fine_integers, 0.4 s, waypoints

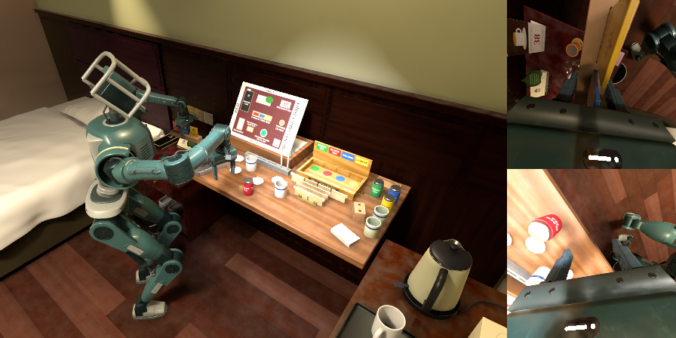R 454 -168 407, 0 0 -100, -94 -35 0, 74. L 302 483 269, 0 0 -100, -68 -74 0, 48. Base. Camera 331 -1322 1239, 18 80 -57, 98 -21 0
45402,-16774,40698,25787,-17909,45,7402,30175,48257,26862,29240,-11395,-61,4764,0,0,0

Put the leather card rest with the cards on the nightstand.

45400,-16788,40695,25785,-17906,50,7402,25705,58382,16667,28849,-12350,-41,3777,-7,-19,-2
